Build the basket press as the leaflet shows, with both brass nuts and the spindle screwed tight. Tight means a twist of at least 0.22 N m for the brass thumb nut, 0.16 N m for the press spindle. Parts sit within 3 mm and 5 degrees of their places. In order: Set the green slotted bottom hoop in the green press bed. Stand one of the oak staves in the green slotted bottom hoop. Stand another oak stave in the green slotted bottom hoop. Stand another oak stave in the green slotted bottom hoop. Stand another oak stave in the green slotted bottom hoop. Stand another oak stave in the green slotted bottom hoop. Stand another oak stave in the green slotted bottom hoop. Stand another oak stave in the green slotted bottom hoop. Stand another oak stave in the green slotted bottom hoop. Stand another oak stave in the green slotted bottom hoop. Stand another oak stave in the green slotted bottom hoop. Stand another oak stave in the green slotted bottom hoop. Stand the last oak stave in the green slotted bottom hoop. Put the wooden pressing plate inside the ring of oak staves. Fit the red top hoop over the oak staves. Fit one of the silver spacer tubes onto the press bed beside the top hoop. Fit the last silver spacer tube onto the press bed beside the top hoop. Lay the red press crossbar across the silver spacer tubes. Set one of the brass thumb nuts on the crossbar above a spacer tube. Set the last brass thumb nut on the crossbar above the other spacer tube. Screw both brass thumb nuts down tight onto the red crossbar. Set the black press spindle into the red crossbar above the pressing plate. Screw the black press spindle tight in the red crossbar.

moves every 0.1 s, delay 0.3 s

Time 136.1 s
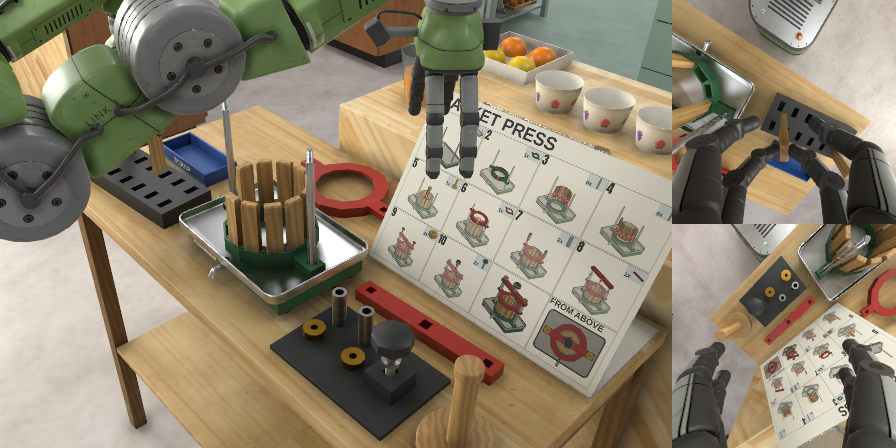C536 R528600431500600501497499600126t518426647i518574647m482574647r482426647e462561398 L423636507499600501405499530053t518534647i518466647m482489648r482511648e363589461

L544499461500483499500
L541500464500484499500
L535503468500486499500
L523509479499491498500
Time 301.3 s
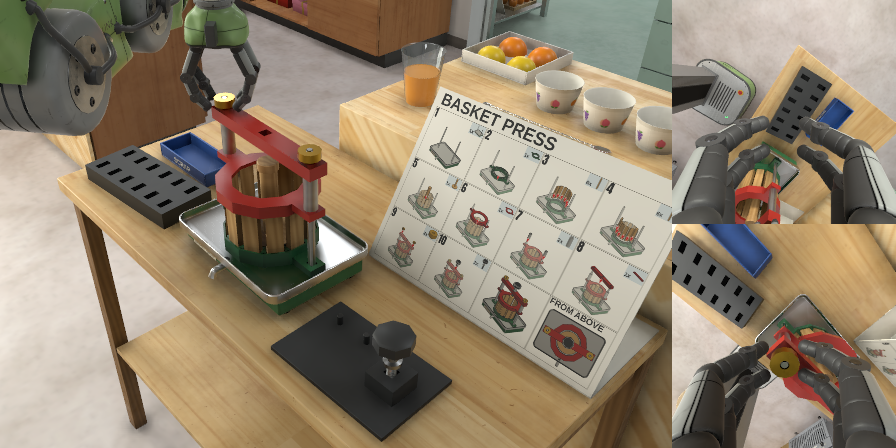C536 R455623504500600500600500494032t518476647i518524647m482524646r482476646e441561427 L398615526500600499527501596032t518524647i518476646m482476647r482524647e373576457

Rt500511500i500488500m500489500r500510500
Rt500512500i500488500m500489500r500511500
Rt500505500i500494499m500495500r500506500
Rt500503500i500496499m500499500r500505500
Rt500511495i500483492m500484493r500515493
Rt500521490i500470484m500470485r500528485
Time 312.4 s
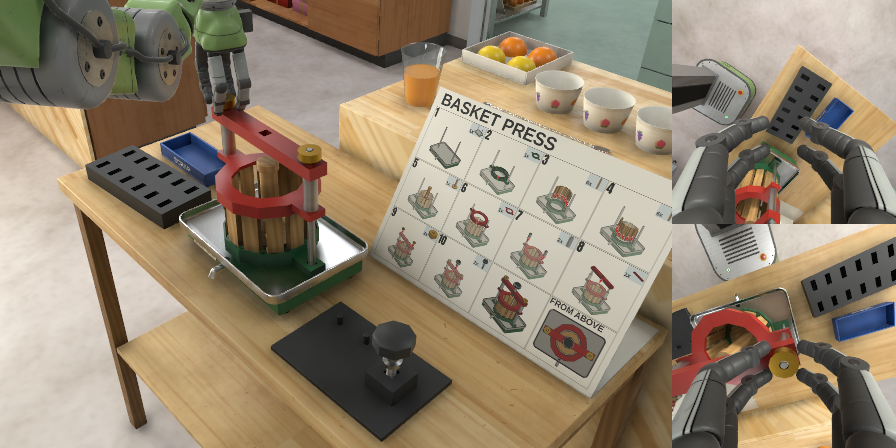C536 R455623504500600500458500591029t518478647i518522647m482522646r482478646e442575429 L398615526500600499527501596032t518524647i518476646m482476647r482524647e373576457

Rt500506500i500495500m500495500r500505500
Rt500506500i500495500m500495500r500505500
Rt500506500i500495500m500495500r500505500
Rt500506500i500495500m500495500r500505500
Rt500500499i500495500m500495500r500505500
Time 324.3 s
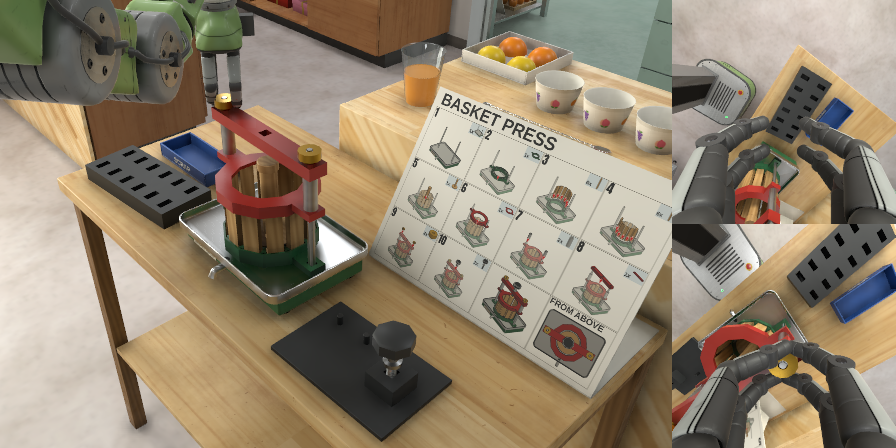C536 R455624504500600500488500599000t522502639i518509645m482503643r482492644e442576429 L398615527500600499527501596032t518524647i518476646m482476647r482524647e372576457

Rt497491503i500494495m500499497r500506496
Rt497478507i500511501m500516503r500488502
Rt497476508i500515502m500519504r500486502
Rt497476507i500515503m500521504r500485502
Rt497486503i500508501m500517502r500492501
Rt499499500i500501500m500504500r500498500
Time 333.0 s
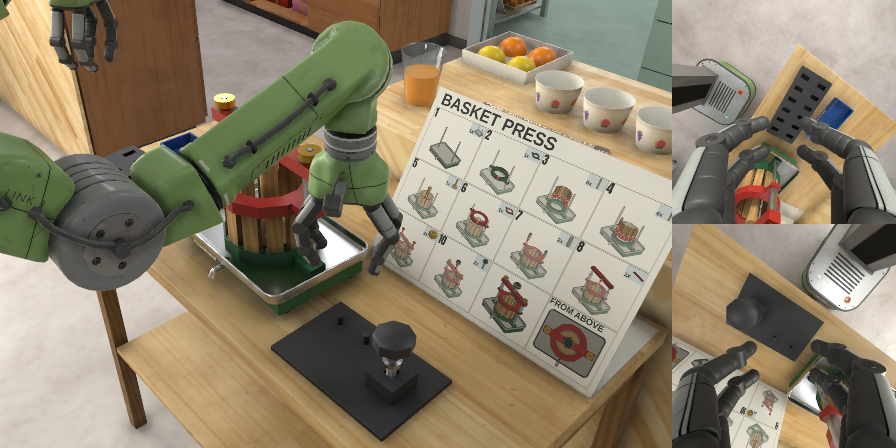C536 R503640422499600501402499521059t519462647i518538647m482538647r482462647e443592376 L398615526500600499527501596032t518524647i518476646m482476647r482524647e373576458

R514526484499494499500
R506524493
R501518498
hold
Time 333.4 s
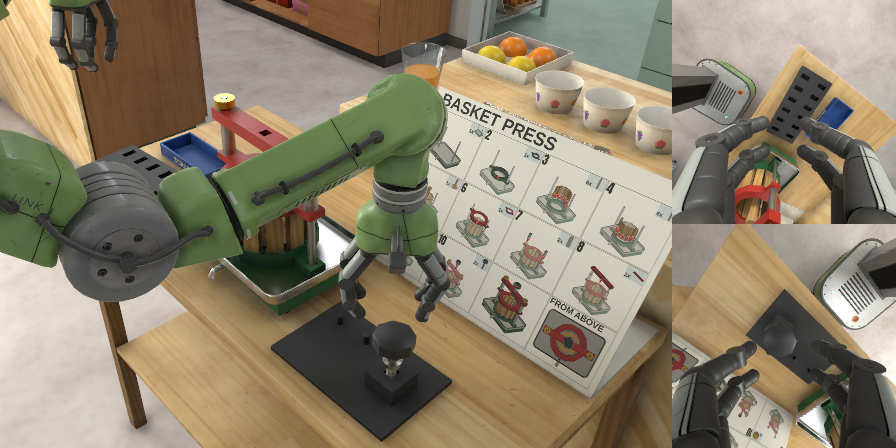C536 R515649410499600500400499505059t519462647i518538647m482538647r482462647e447594374 L398615526500600500527501596032t518524647i518476646m482476647r482524647e373576458

hold
hold
hold
hold
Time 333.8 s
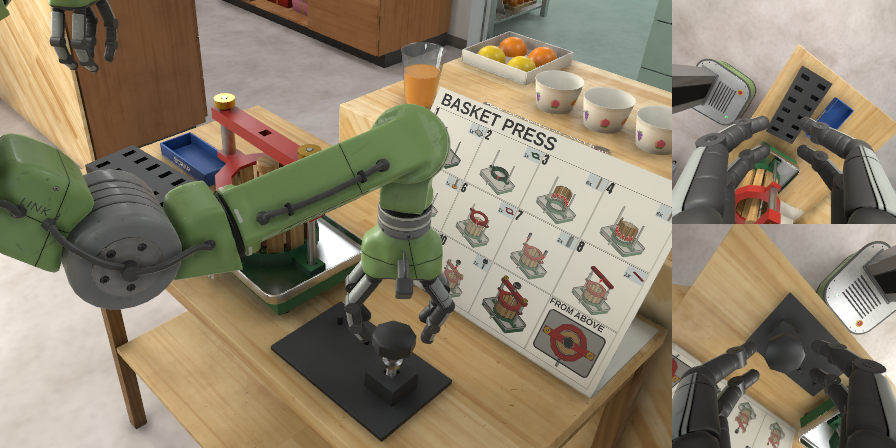C536 R516655409500600500400500504059t519462647i518538647m482538647r482462647e448596374 L398615526500600500527501596032t518524647i518476646m482476647r482524647e373576457

R499500500
hold
R499500500
hold
R499499500
hold
R499501499
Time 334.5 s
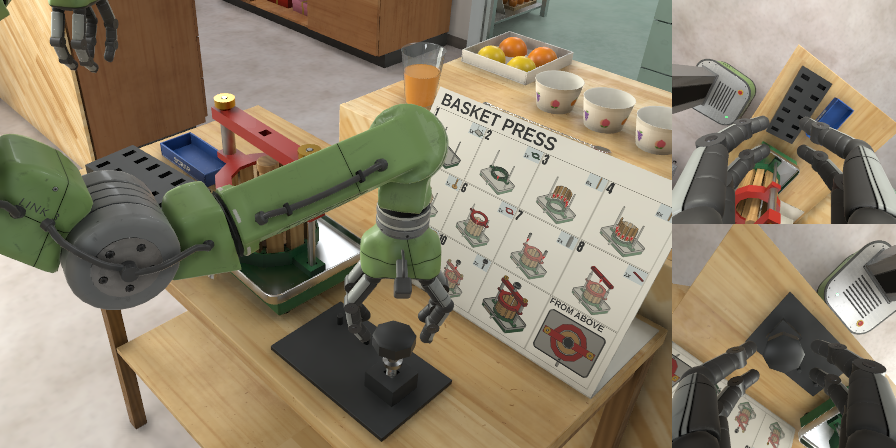C536 R516655409500600500400500504059t519462647i518538647m482538647r482462647e448596374 L398615526500600500527501596032t518524647i518476646m482476647r482524647e373576458

R499507499501500500500
R500513500
R500515499
R499514499
R499508499
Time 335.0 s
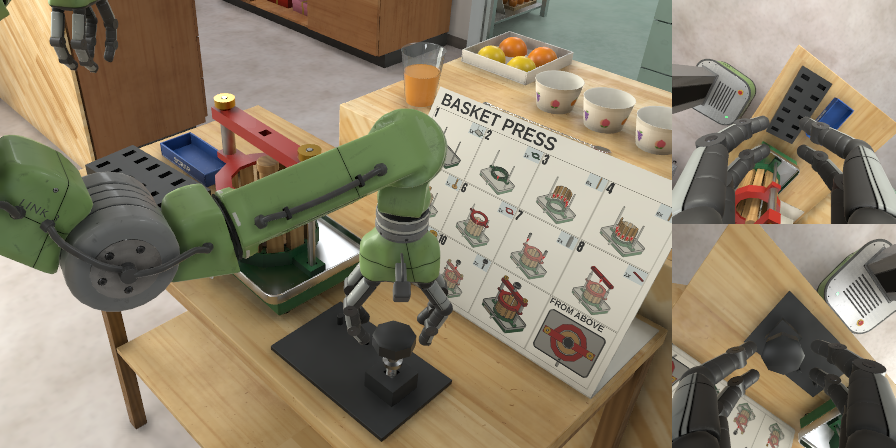C536 R516657409500600500400500504059t519462647i518538647m482538647r482462647e447596374 L398615526500600500527501596032t518524647i518476646m482476647r482524647e373576458

hold
hold
hold
Rt500506500i500494500m500494500r500506500
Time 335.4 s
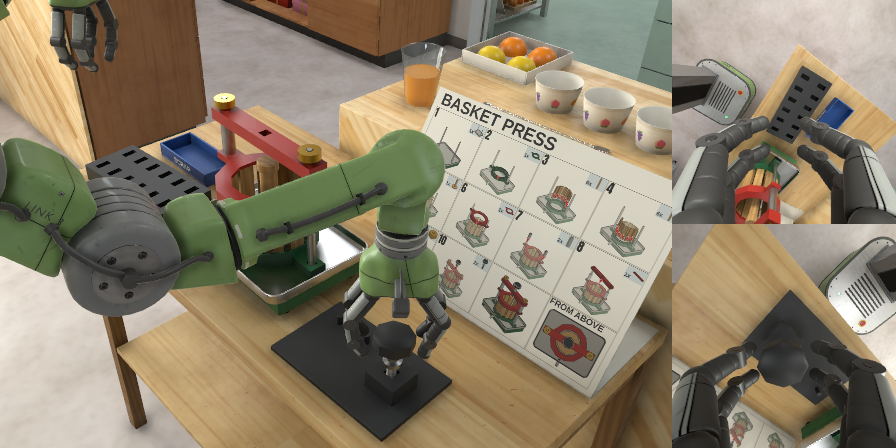C536 R516662409500600500400500504059t519462647i518538647m482538647r482462647e447598374 L398615526500600500527501596032t518524647i518476646m482476647r482524647e373576458

Rt500511500i500489500m500489500r500511500
Rt500511500i500488500m500488500r500512500
Rt500509498i500487497m500487497r500513497
Rt500520493i500471490m500471489r500528490
Rt500531486i500458479m500457478r500542479
Rt500529488i500460481m500460481r500540481
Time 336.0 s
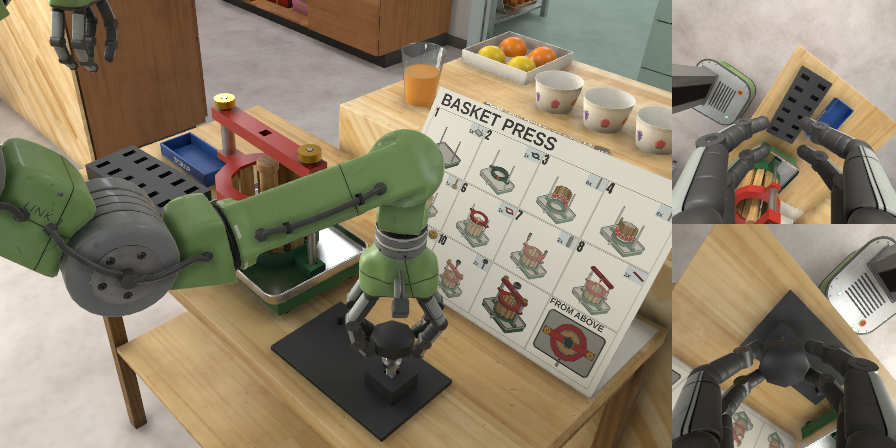C536 R516662409500600500400500504042t519471647i518529647m482530647r482471647e447598374 L398615526500600500527501596032t518524647i518476646m482476647r482524647e373576458

Rt499526489i500463483m500463483r500537483
Rt499524490i500465484m500465484r500536484
Rt499524491i500466485m500466485r500534485
Rt499523491i500466486m500466486r500534486
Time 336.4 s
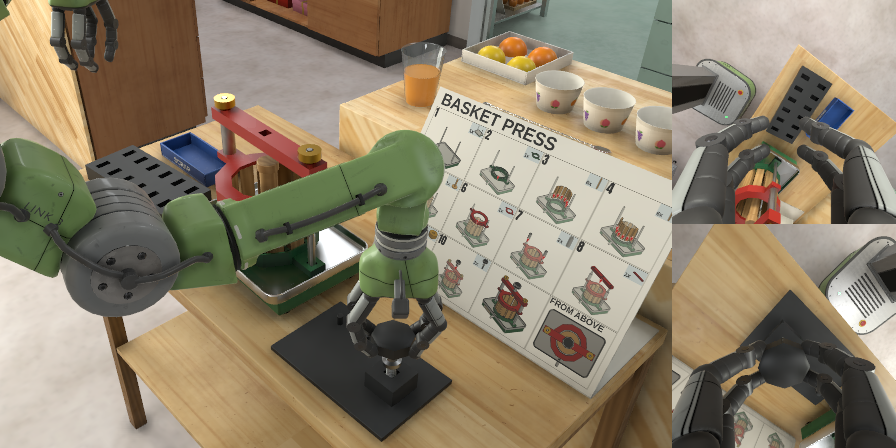C536 R516662409500600500400500504037t519474646i518526646m482526646r482473646e447598374 L398615526500600500527501596032t518524647i518476646m482476647r482524647e373576458

Ri500467486m500467486
Rr500533486
R500493500
R500483500
R499475500500499500500
R498470500
R493471504500493501500
R487475512500482500500
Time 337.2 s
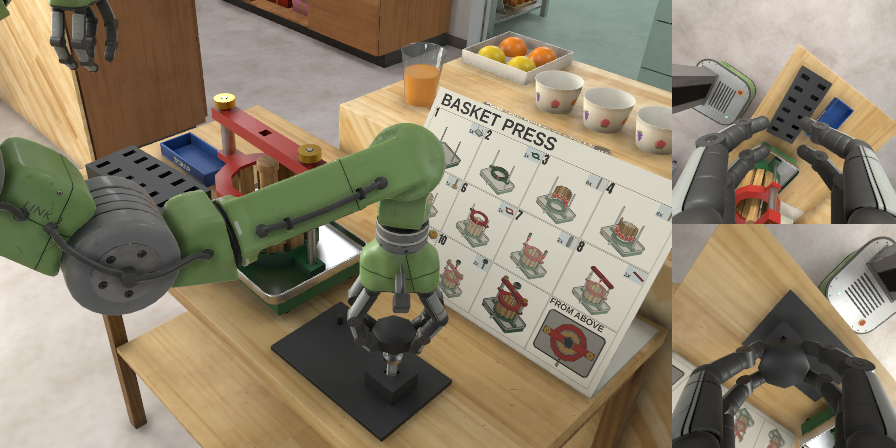C536 R516659409500600500400500504037t519474646i518527646m482527646r482473646e447597374 L398615526500600500527501596032t518524647i518476646m482476647r482524647e373576458

R479478519500473500500
R474476524500467500500
R472475525500463501500
R472475526500462501500
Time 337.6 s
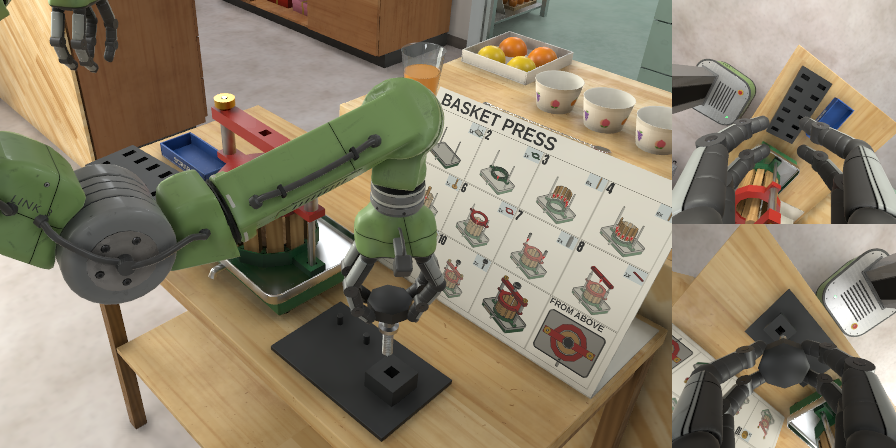C536 R513647412500600501400500492037t519474646i518527646m482527646r482473646e446594374 L398615526500600500527501596032t518524647i518476646m482476647r482524647e373576457

R472475526500463500500
R472475526500463500500
R471475526500462501500
R472474526500463501500
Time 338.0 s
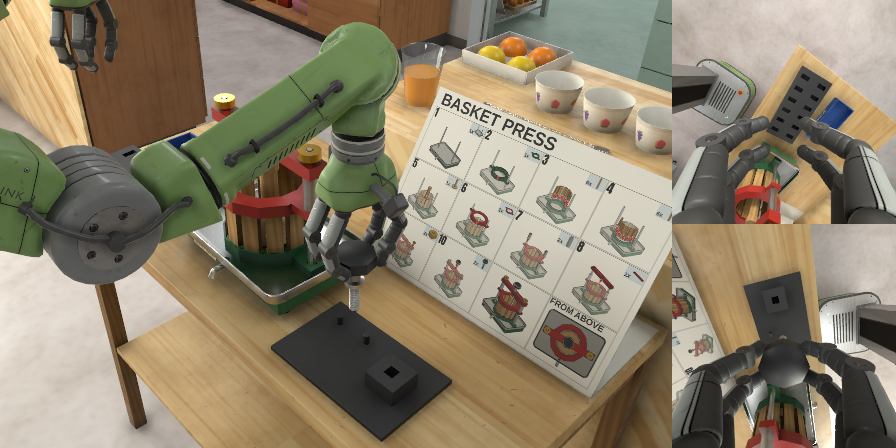C536 R502637423500600500418500443037t519474646i518527646m482527646r482473646e443589375 L398615526500600499527501596032t518524647i518476646m482476647r482524647e373576458

R472474526501463500500
R472475525501463500500
R472475525500462501500
R472475525500463501500e500484514
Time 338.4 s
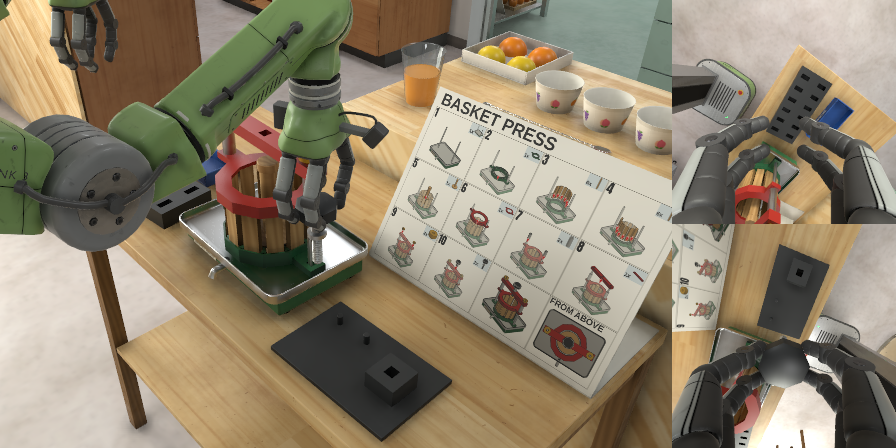C536 R490626435500600500461500408037t519474646i518527646m482527646r482473646e441582378 L398615526500600499527501596032t518524647i518476646m482476647r482524647e373576458

R472474526501463500500m501468487r501533487e500488517
R474474527501463500500e501487519 Le500501500
R478474529500463501500
R483475532500463501500e504482529
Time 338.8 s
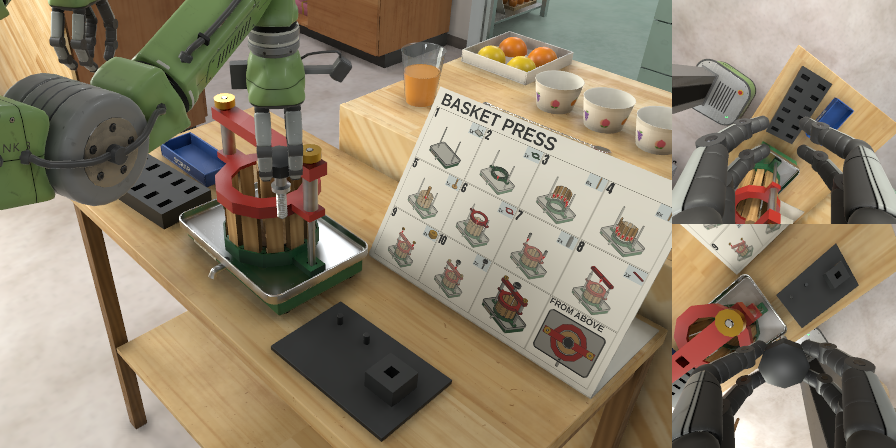C536 R478616446500600500516500401037t519474646i518527646m482527646r482473646e441575383 L398615526500600499527501596032t518524647i518476646m482476647r482524647e373576458

R490474537501463500500
R499475541501463500500
R505475542500465500500
R508478540501469500500
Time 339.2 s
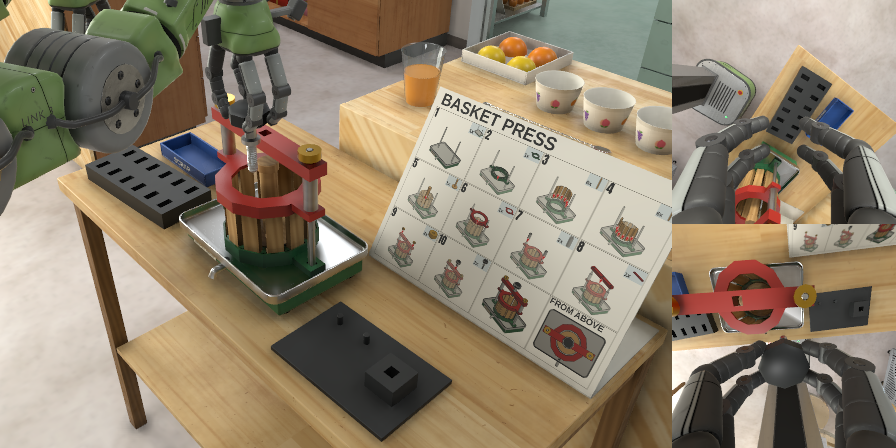C536 R469605460500600499566500425037t519474646i518527646m482527646r482473646e442568392 L398615526500600500527500596032t518524647i518476646m482476647r482524647e373576458

R508488530502477499500e508480526 Le500501501
R505503517502486499500e504493513
R502515506501494500500e501505504
R501521499e501512499
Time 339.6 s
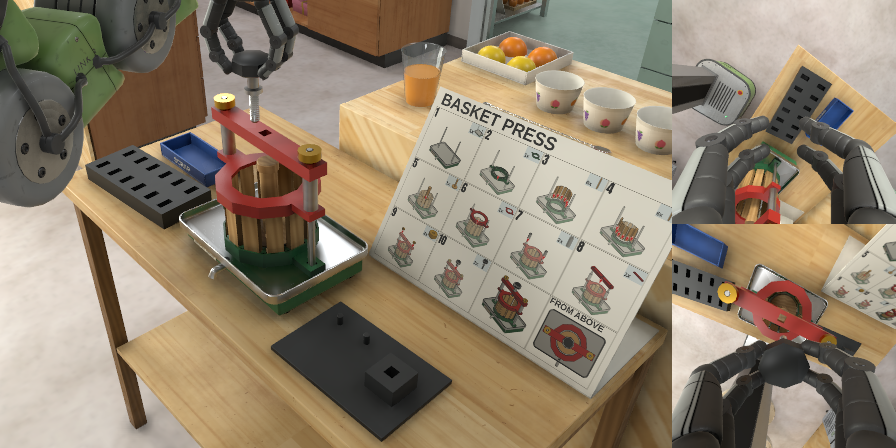C536 R470596478500600499594499466037t519474646i518527646m482527646r482473646e446556409 L398615527500600500527500596032t518524647i518476646m482476647r482524647e373576458

R501517498i501467486m501468487r501533486
hold
R500501499i501467486m501468487r501533486
R500500498501500500500i501467486m501468487r501533486
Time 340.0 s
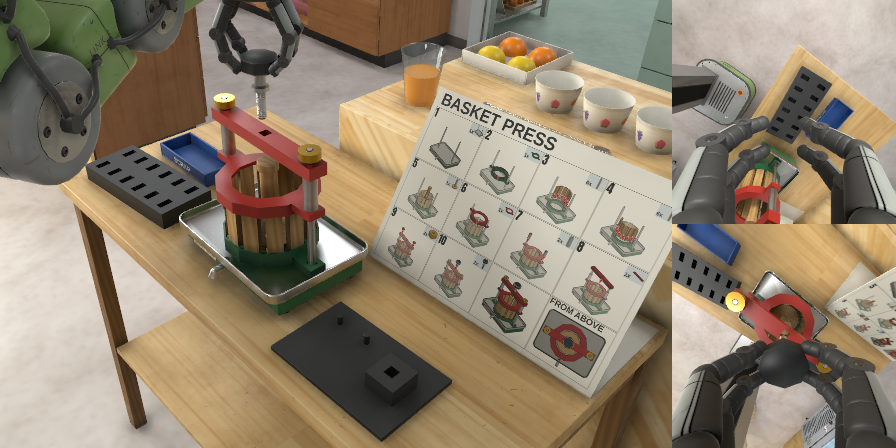C536 R472600483501600499598499479037t519474646i518527646m482527646r482473646e447555412 L398615526500600500527501596032t518524647i518476646m482476647r482524647e373577457

Ri501467486m501468487r501533486
Ri501467486m501468487r501533486
Ri501467486m501468487r501533486
Ri501467486m501468487r501533486
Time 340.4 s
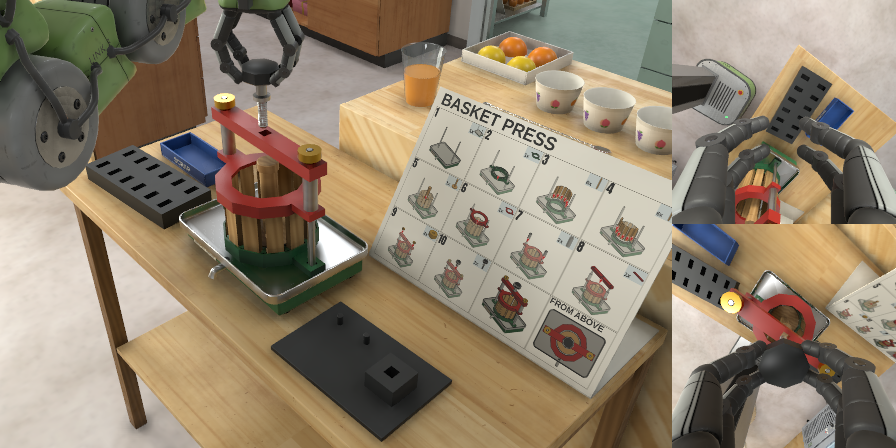C536 R472603483501600500598499479037t519474646i518527646m482527646r482473646e447557412 L398615526500600499527501596032t518524647i518476646m482476647r482524647e373577458

Ri501467486m501468487r501533486
Ri501467486m501468487r501533486
Ri501467486m501468487r501533486
Ri501467486m502468487r501533486
R500498498i502467486m502468487r502533486
Ri502467486m502468487r502533486
Ri502467486m502468487r502533486
Ri502467486m502468487r502533486
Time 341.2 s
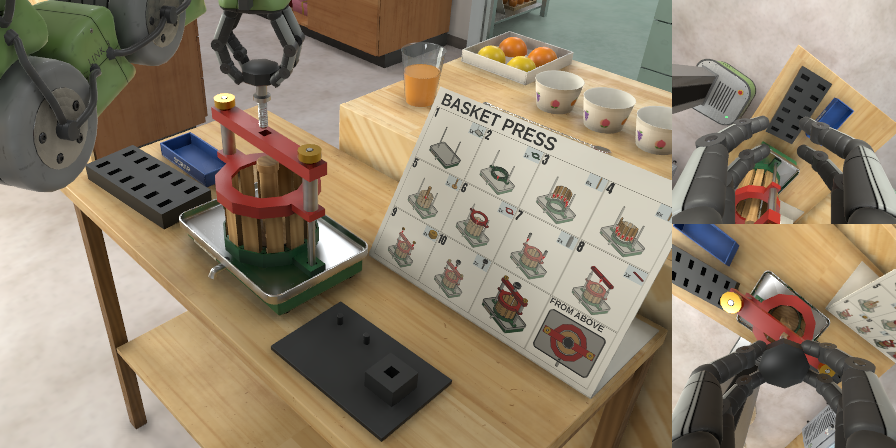C536 R472603483501600500598499479037t519474646i518527646m482527646r482473646e447557412 L398615526500600499527501596032t518524647i518476646m482476647r482524647e373577458

R500500498i502467486m502468487r502533486
R500503498500500499500i502467486m502468487r502533486
R500507498i502467486m502468487r502533486
R500510498i502467486m502468487r502533486
R500512498i502467486m502468487r502533486
R500514498i502467486m502468487r502533486
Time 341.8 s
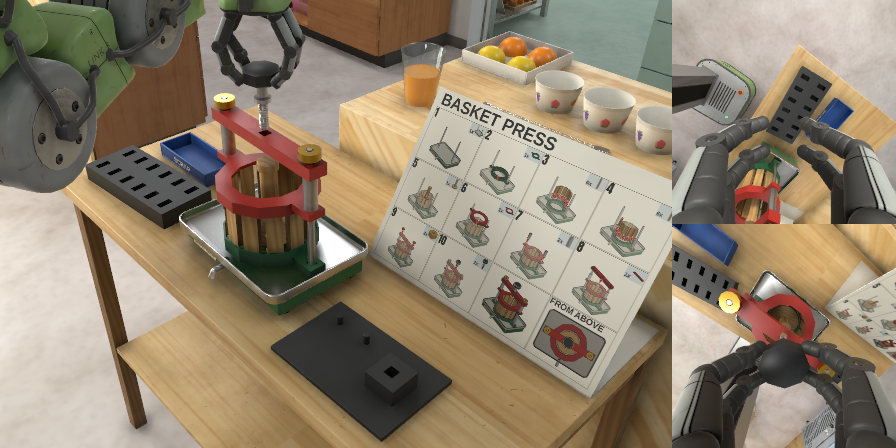C536 R472604483501600500598499479037t519474646i518527646m482527646r482473646e447558411 L398615526500600499527501596032t518524647i518476646m482476647r482524647e373577458

R500515498i502467486m502468487r502533486
R500513499i502467486m502468487r502533486
R500510499i502467486m502468487r502533486
R499505498i502467486m502468487r502533486
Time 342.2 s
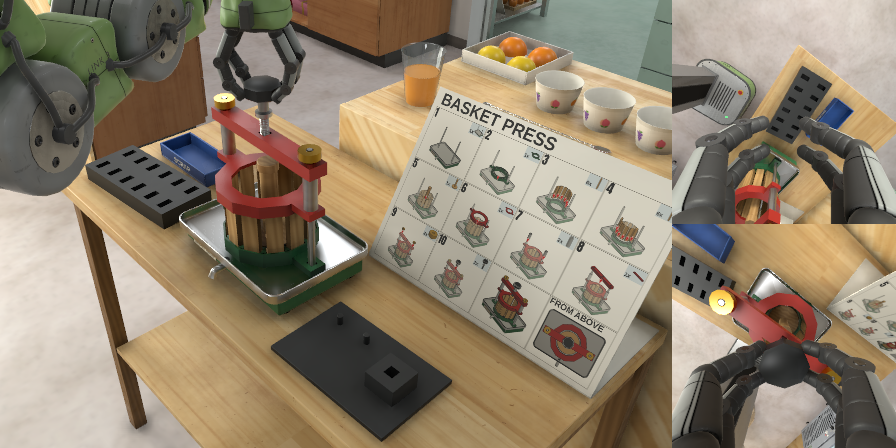C536 R472610483501600500598499479037t519474646i518527646m482527646r482473646e446561411 L398615526500600499527501596032t518524647i518476646m482476647r482524647e373577458

Ri502467486m502468487r502533486
Rt499522492i502467486m502468487r502533487
Ri502467486m502468487r502533487
Ri502467486m502468487r502533487
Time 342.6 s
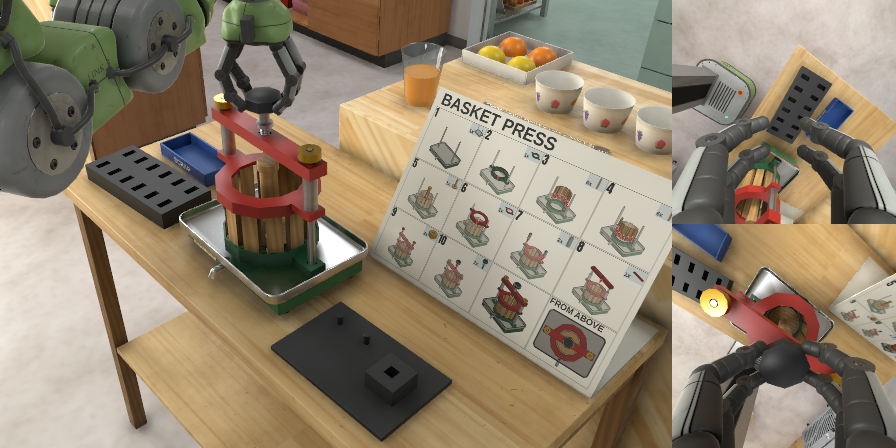C536 R472614483501600500598499479037t519474646i518527646m482527646r482473646e446564411 L398615526500600499527501596032t518524647i518476646m482476647r482524647e373577458

Ri502467486m502468487r502533487
R499500498500501500500t499524491i502465485m502465486r502535485
R499500498500508500500t499525490i502463483m502464484r502536484
R500500499500517500500t499526490i502463483m502463484r502537484
R500500498500533500500i502463483m502463484r502537484
R500500498500548500500i502463483m502463484r502537484
R500500498500554500500i502463483m502464484r502536484
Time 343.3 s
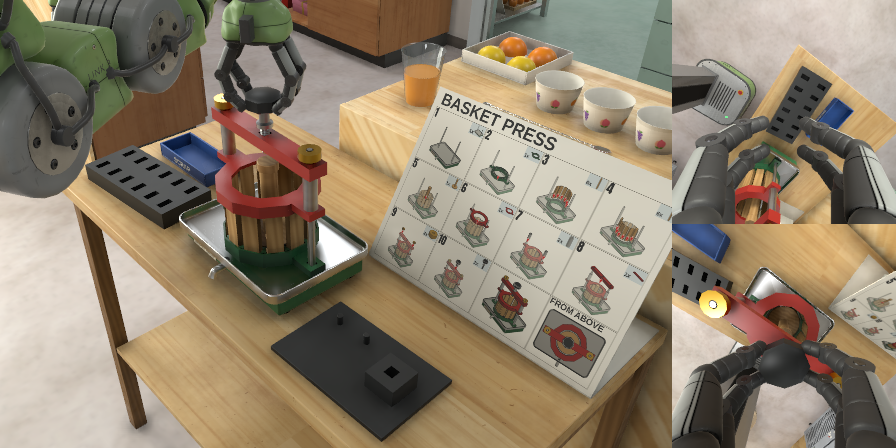C536 R472614483501600500597499474037t519474646i518527646m482527646r482473646e446564411 L398615526500600499527501596032t518524647i518476646m482476647r482524647e373577458

R500500498500556500500t499525490i502463483m502464484r502536484
R500500498500556500500i502463483m502464484r502536484
R499499498500555500500i502463483m502464484r502536484
R499499498500555500500i502463483m502464484r502537484
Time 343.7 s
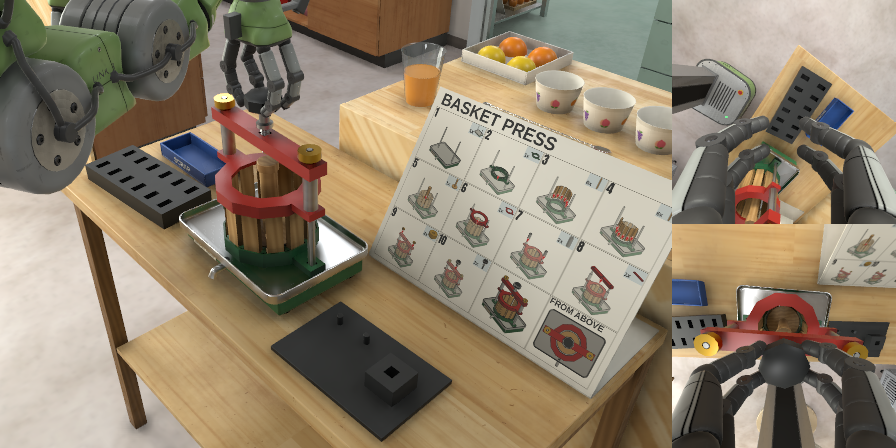C536 R472614483501600499564499423037t519474646i518527646m482527646r482474646e447567412 L398615526500600499527501596032t518524647i518476646m482476647r482524647e373577458

R499499498500555500500i502463483m502464484r502537484
R499499498500555499500i502463483m502463484r502537484
R499499498500555499500i502463482m502464484r502537483e501505502
R499499498500555500500i502463482m502464484r502537483e501501501
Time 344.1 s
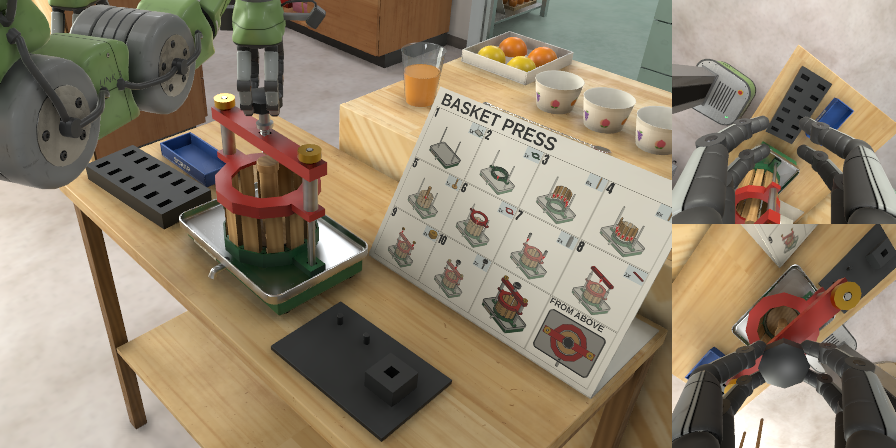C536 R472614483499600499487499401037t519474646i518527646m482527646r482473646e447571413 L398615526500600499527501596032t518524647i518476646m482476647r482524647e373577458

R500499498500555500500i502463482m502464484r502537483e501499501
R500499498500556500500t499526489i502463483m502464484r502537483e500500500
R499499498500556499500i502463483m502463484r502537483e500500500
R499499498500555499500i502463483m502463484r502537483e500500500
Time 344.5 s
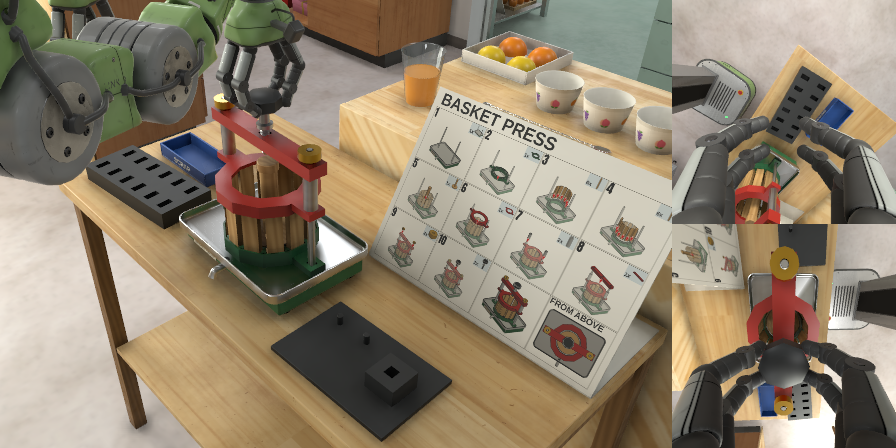C536 R472614483499600499418499442036t519474646i518526646m482526646r482473646e448573413 L398615526500600499527501596032t518524647i518476646m482476647r482524647e373577458

R500498498500555500500i502463483m502463484r502537483e500499500
R500498498500555500500i502463483m502463484r502537483
R499498498500555499500i502463483m502463484r502537483e500502502
R499498498500555499500i502463483m503463484r502537483e500499502
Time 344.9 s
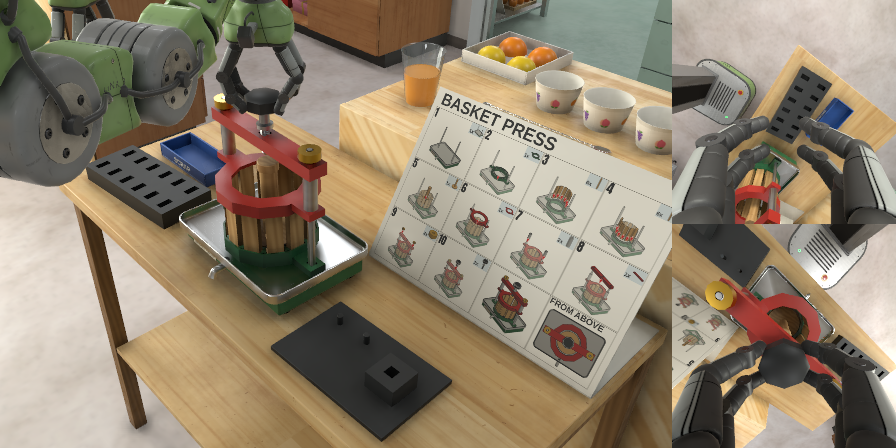C536 R472614483499600500402499521036t519474646i518526646m482527646r482473646e447574413 L398615526500600499527501596032t518524647i518476646m482476647r482524647e373577458

R499498498500555500500i502463483m503463484r503537483e500498502
R500498498500556500500i503463483m503463484r503537483e501499503
R500498498500555500500i503463483m503463484r503537483e500498503
R499498498500555500500i503463483m503463484r503537483e500497503
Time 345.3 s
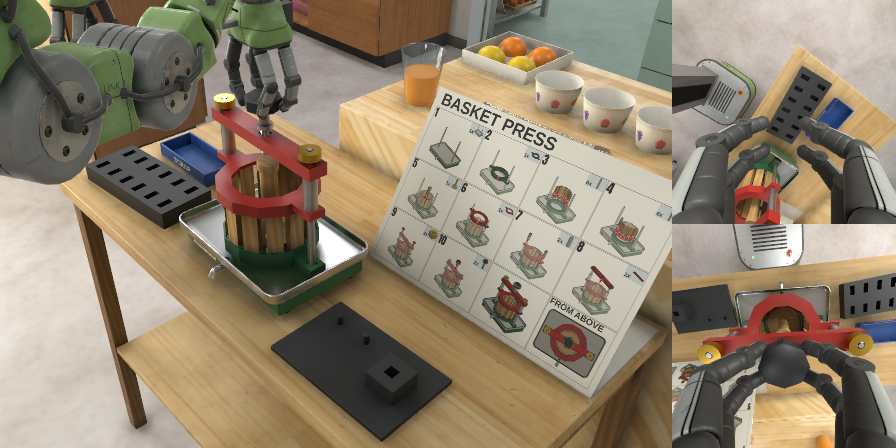C536 R472614483500600501448499586036t519474646i518526646m482527646r482473646e447575413 L398615526500600499527501596032t518524647i518476646m482476647r482524647e373577458

R499498499500555500500i503463483m503463484r503537483
R500498499500555500500i503463483m503463484r503537483e501502505
R500498498500556500500i503463483m503464484r503537483
R500498498500555501500i503463483m503463484r503537483
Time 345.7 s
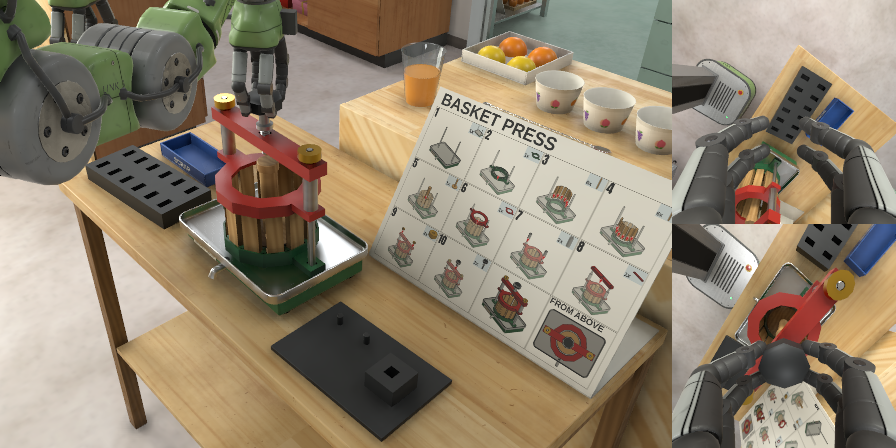C536 R472614483500600501528499596036t519474646i518526646m482527646r482473646e447575412 L398615526500600499527501596032t518524647i518476646m482476647r482524647e373577458

R500497499500551501500i503463482m503463484r503537483
R500497498500532500500i503463482m503463484r503537483
R499497498500512500500i503463483m503463484r503537483
Ri503463483m503463484r503537483
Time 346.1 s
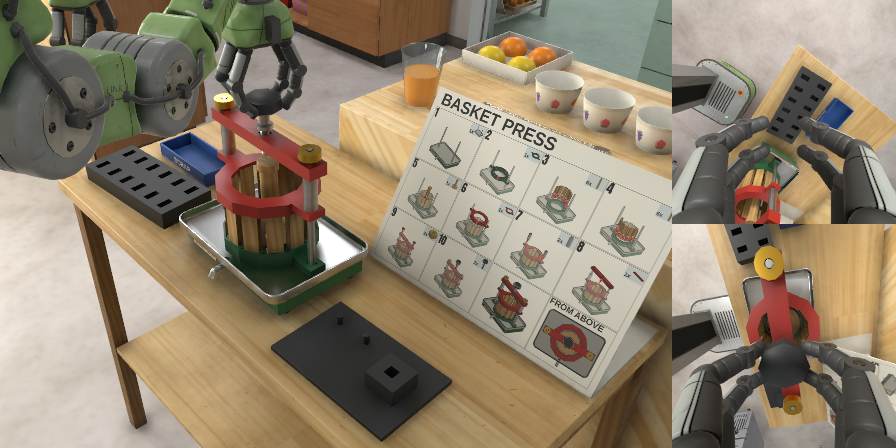C536 R472614483500600500590499545036t519474646i518526646m482527646r482473646e448577414 L398615526500600499527501596032t518524647i518476646m482476647r482524647e373577458

Ri503463483m503463484r503537483
R500498498t499520493i502471489m502471490r502529489
Rt500507498i501489497m501490497r501510497
Rt500499500i500501500m500501500r500499500
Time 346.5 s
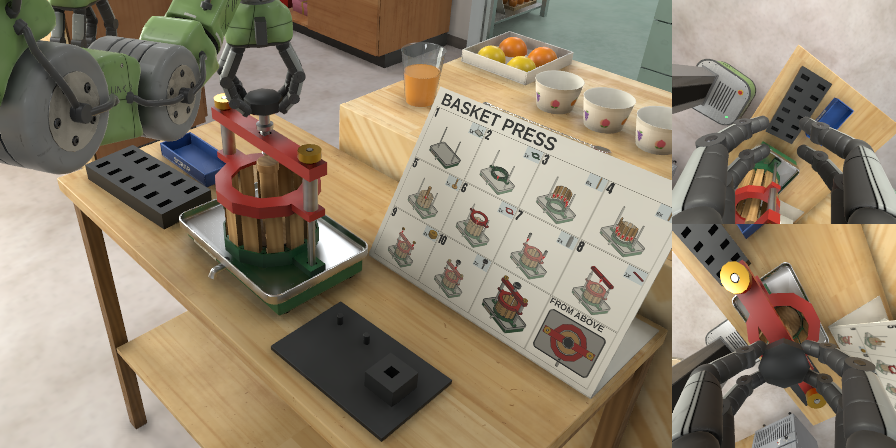C536 R472614483501600500599499517037t519474646i518526646m482527646r482473646e448579414 L398615526500600499527501596032t518524647i518476646m482476647r482524647e373577457

Rt500499500i500501500m500501500
Rt500499500i500501500m500501500r500499500
Rt500498500i500501500m500501500r500499500
Rt500495500i500505500m500505500r500495500
Rt499490500i500510500m500510500r500491500
Rt499492500i500508500m500508500
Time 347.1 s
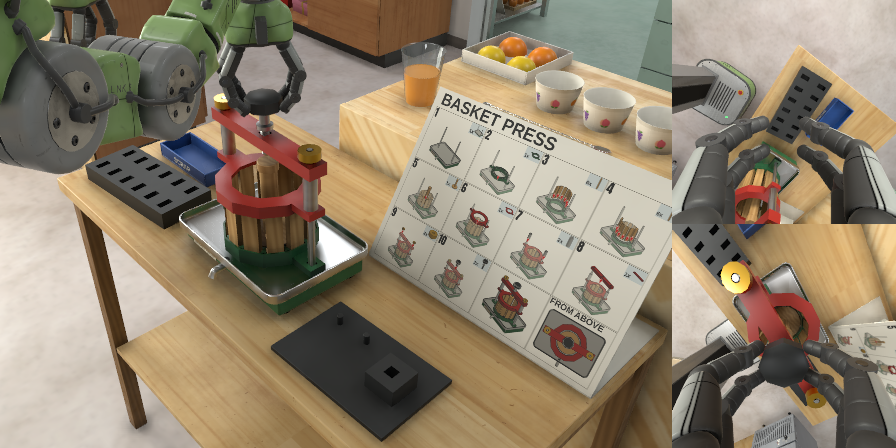C536 R472614483500600500598500517042t519471646i518529646m482529646r482470646e448578414 L398615526500600499527501596032t518524647i518476646m482476647r482524647e373577458

Rt499496500
Rr500499500
R499499498500495500500
R499499498500487500500
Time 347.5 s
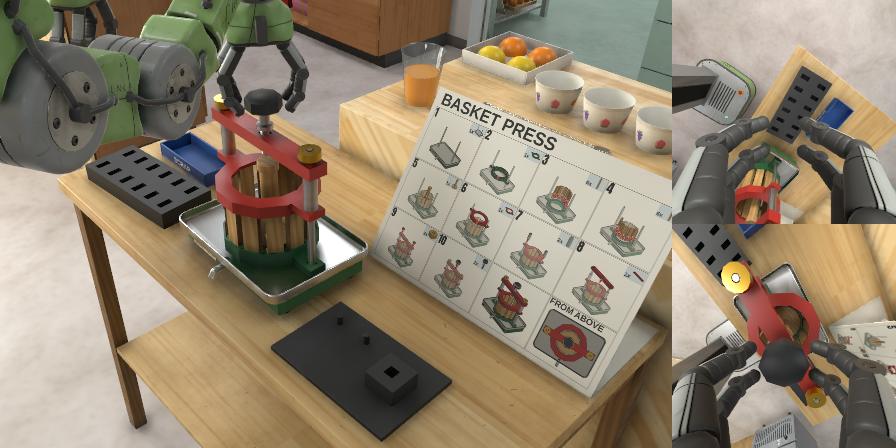C536 R472614483500600500598500517060t519462646i518538646m482537646r482463646e448578414 L398615526500600499527501596032t518524647i518476646m482476647r482524647e373577458

R500499499500470500500
R500499499500454500500
R500499498500447500500
R500499498500445500500
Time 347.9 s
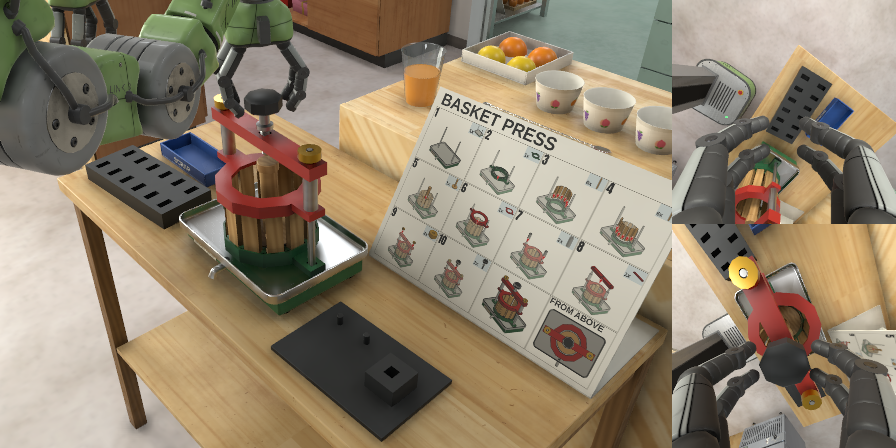C536 R472614483500600500595500531060t518462646i518538646m482538646r482462646e448578414 L398615526500600499527501596032t518524647i518476646m482476647r482524647e373577458

R500499498500444500500
R500499499500444500500
R500500499500445500500
R500499498500445500500
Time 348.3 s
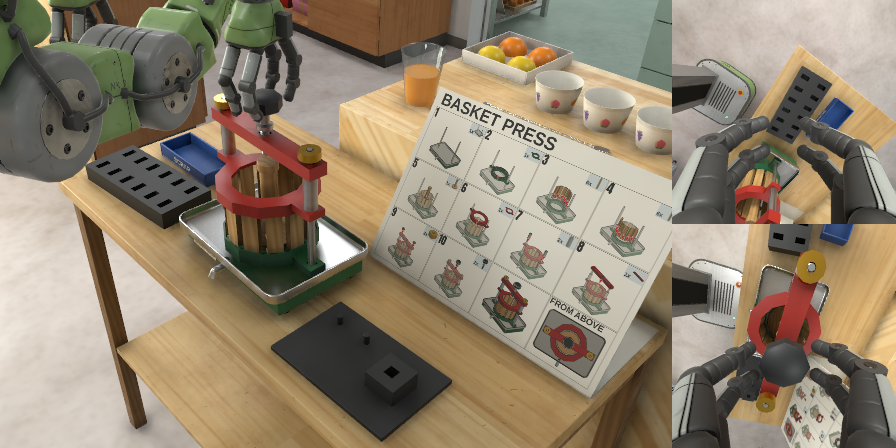C536 R472614483500600500544500590060t518462646i518538646m482538646r482462646e447575413 L398615526500600499527501596032t518524647i518476646m482476647r482524647e373577458

R500499498500444500500
R500499498500444500500
R500499499500444500500
R499500498500445500500
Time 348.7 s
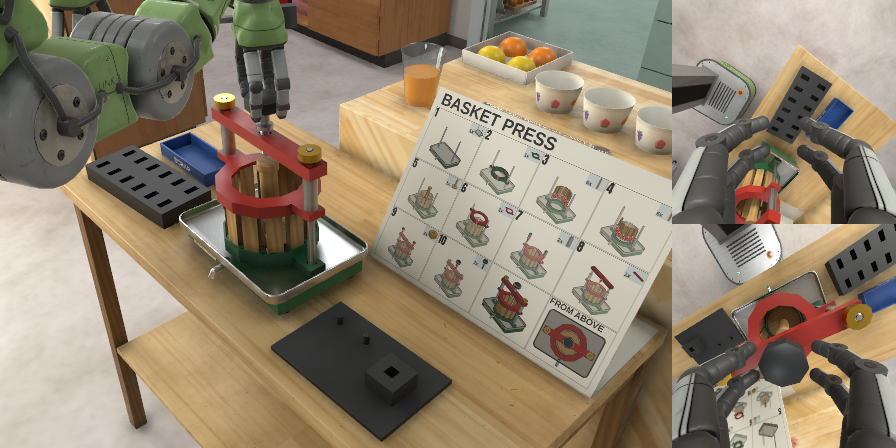C536 R472614483500600500464500593060t518462646i518538646m482538646r482462646e447572412 L398615526500600499527501596032t518524647i518476646m482476647r482524647e373577458

R499500498500445500500
R500499498500444500500
R500498499500444500500
R500499499500444500500
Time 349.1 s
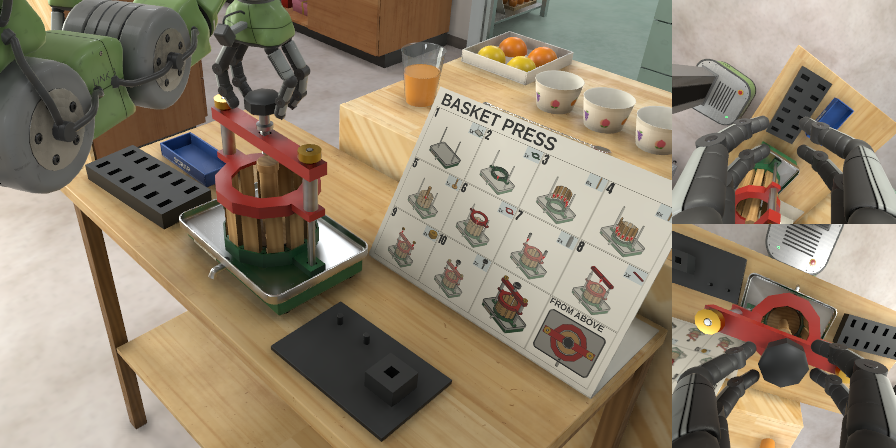C536 R472614483500600500407500536060t518462646i518538646m482538646r482462646e447568411 L398615526500600499527501596032t518524647i518476646m482476647r482524647e373577458

R500499499500444500500
R500499498500445500500
R500499498500445500500
R500500498500444500500
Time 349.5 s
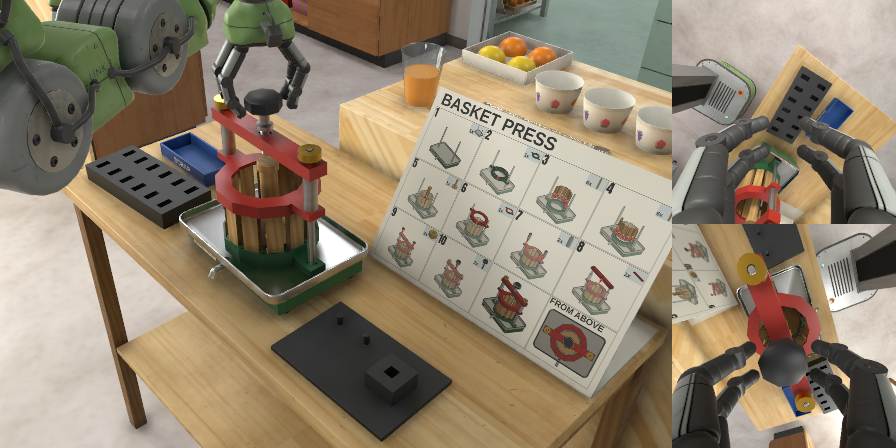C536 R472614483500600500411500455060t518462646i518538646m482538646r482462646e447564411 L398615526500600499527501596032t518524647i518476646m482476647r482524647e373577458

R499499498501444500500
R500499498501444500500e500498499
R500499498500445500500
R500500499500445500500e501499501
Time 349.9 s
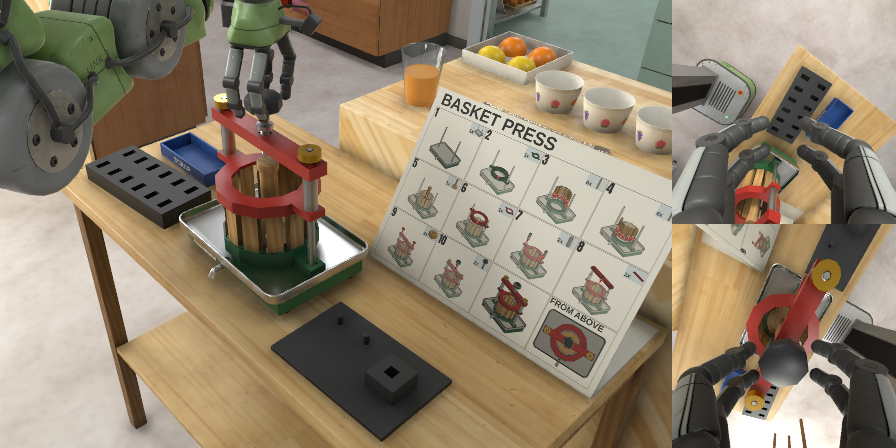C536 R472614483500600499473499404060t518462646i518538646m482538646r482462646e447560410 L398615526500600499527501596032t518524647i518476646m482476647r482524647e373577458

R500499499500445500500e500500501
R500499498500448500500e501502501
R500499498500467500500
R500500498500488500500
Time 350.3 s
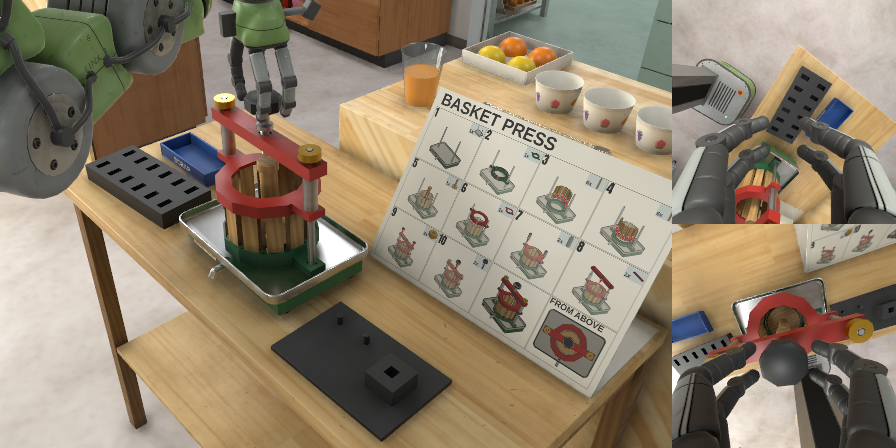C536 R472614483500600500553500415060t518462646i518538646m482538646r482462646e446559410 L398615526500600500527500596032t518524647i518476646m482476647r482524647e373577458

hold
hold
Rt500503501i500497501m500497501r500503501
Rt500508501i500492501m500492501r500508501
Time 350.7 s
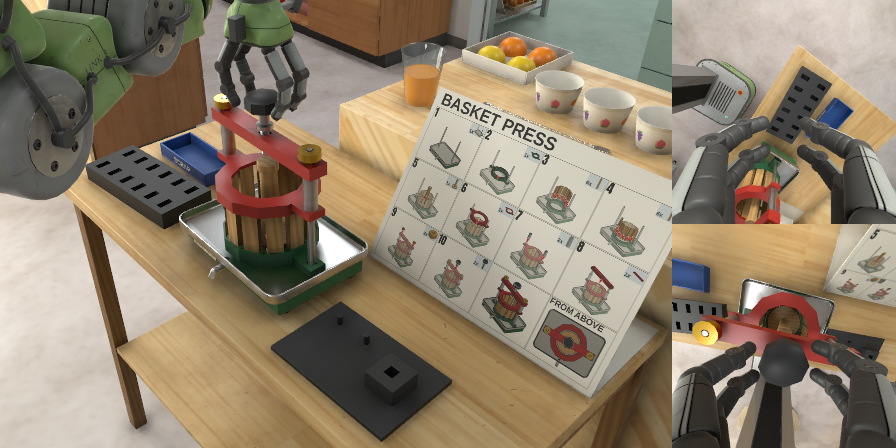C536 R472614483500600500582499442060t518462646i518538646m482538646r482462646e446559410 L398615526500600499527501596032t518524647i518476646m482476647r482524647e373577458

Rt500512500i500488500m500488500r500512500
Rt500501500i500498500m500498500r500502500
Rt500510497i500485496m500485496r500515496
Rt500523492i500469488m500469488r500532488
Rt500534485i500455477m500455477r500546476
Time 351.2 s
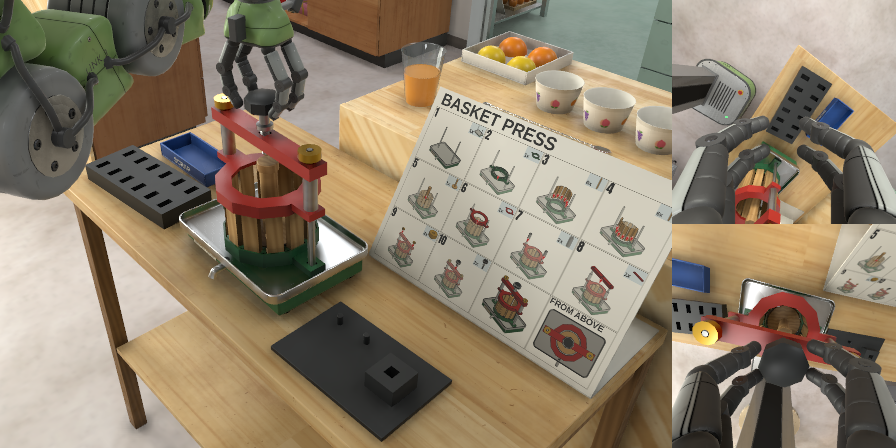C536 R472614483500600500581500442046t518469647i518532647m482531647r482469647e446559410 L398615526500600499527501596032t518524647i518476646m482476647r482524647e373577458

Rt500533485i500455476m500455476r500546475
R500498498501501500500r500545476
R500498499501508500500i500456477m500457477r500544477
R500498499500517500500t499531486m500457478r500543477
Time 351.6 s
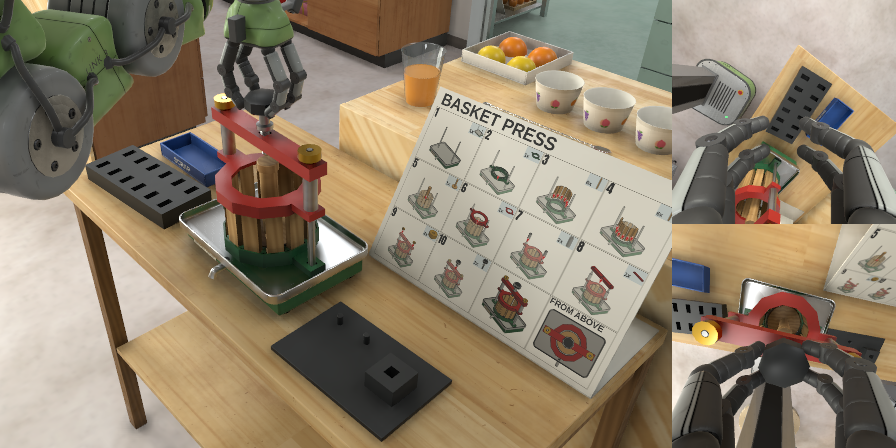C536 R472614483500600500581500442038t519473646i518527645m482527646r482473646e446559410 L398615526500600499527501596032t518524647i518476646m482476647r482524647e373577458

R500498499500533500500t499530487i500457478
R500498499500548500500
R500498498500555500500
R500498498501556500500m500458479r500542478
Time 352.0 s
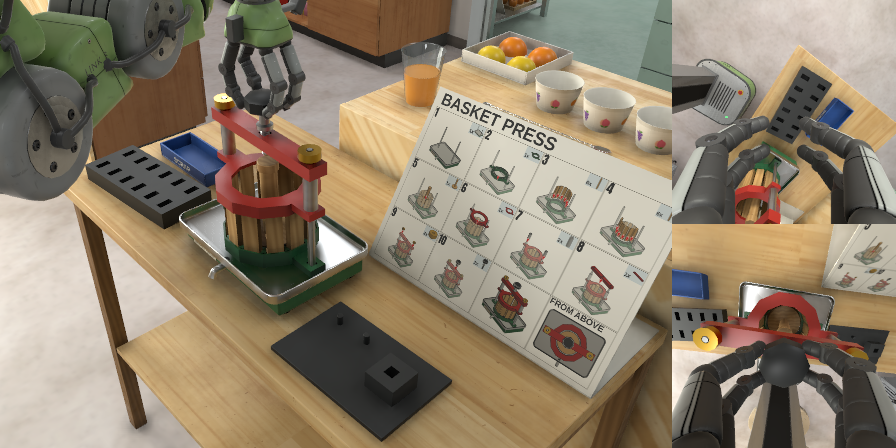C536 R472614483500600500574500432038t519473645i518527645m482526645r482474646e446560410 L398615526500600499527501596032t518524647i518476646m482476647r482524647e373577458

R500498498501556499500
R500498498500556500500
R500498498500556500500
R500498498500556500500
